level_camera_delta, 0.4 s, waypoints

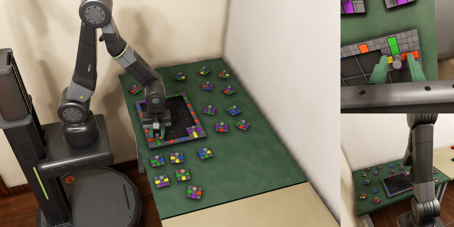R -54 1044 970, 1 100 0, -99 1 -13, 34. Base. Camera 1079, 0 69 73, 100 0 0

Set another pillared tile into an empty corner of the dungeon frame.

R500487499500500500501 B500500500
